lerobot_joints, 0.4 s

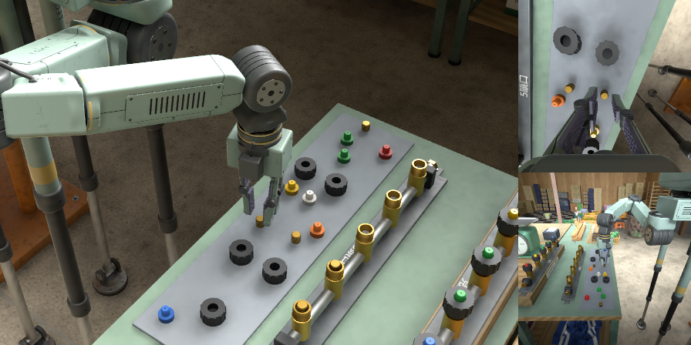R joints 84 108 -82 145 -73 80 -44, 501 -40 49, 0 0 -100, -97 -26 0, 24. Torso joints 613. Camera 985 -719 916, -42 59 -69, 82 58 0
{"j1.pos": 83.8, "j2.pos": 107.6, "j3.pos": -81.7, "j4.pos": 144.7, "j5.pos": -73.0, "j6.pos": 80.3, "j7.pos": -44.4, "grip.pos": 20, "t1.pos": 612.9}

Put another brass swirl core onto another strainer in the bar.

{"j1.pos": 83.2, "j2.pos": 106.9, "j3.pos": -84.7, "j4.pos": 145.2, "j5.pos": -75.9, "j6.pos": 79.0, "j7.pos": -43.7, "grip.pos": 20, "t1.pos": 612.9}
